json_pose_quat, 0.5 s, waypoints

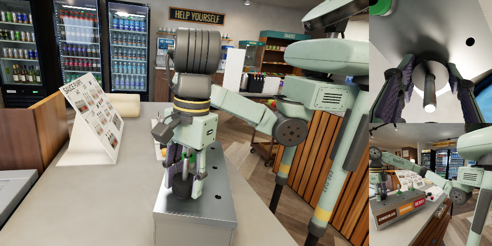R 589 346 151, -1 1 -100, -79 62 1, 46. Base. Camera 608 688 397, -2 -94 -34, -100 -1 8
{"arm": {"position": [0.589, 0.346, 0.151], "rotation": [0.001, 0.437, -0.900, -0.004], "gripper": 0.046}, "base": [0.000, 0.000, 0.000]}

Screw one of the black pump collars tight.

{"arm": {"position": [0.591, 0.345, 0.149], "rotation": [0.006, -0.116, -0.993, 0.000], "gripper": 0.037}}
